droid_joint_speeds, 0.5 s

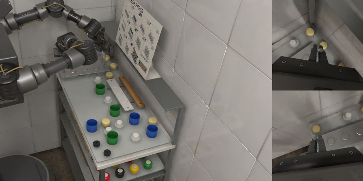R joints 100 -4 -102 100 -38 -14 -64, 454 210 145, 17 66 -73, 97 -25 0, 8. L joints 109 0 -129 66 -69 -2 12, 725 179 148, 48 34 -81, 59 -81 0, 8. Torso joints 719. Base. Camera -50 -1458 1219, 43 67 -60, 88 -47 9

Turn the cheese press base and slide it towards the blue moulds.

[0.04, 0.01, 0.03, 0.03, -0.03, 0.01, 0.04, 1.00, 0.04, 0.01, 0.02, 0.03, -0.03, 0.01, 0.01, 1.00, 0.001, 0.000, 0.000, 0.000]
